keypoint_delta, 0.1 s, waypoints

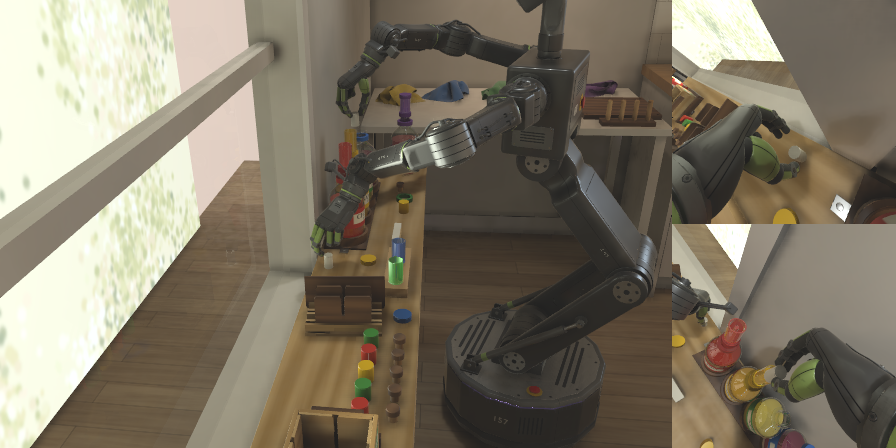R 33 483 1714, 1 100 -1, -96 1 -29, 16, tips 16 29 125, 23 60 125, 6 59 126, -10 42 57, -22 42 52. L -49 758 1436, -10 99 9, 68 0 73, 47, tips 15 -16 125, 24 -77 126, 6 -78 125, -10 -41 66, -21 -39 60. Base. Camera 825, -2 44 90, 100 4 0

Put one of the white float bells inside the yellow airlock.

R485503506482501495510500503t500511497i499495498m500495498r500500500l500500499 L500499500497501497503501504t500500500r500500499l500500500 B500500500
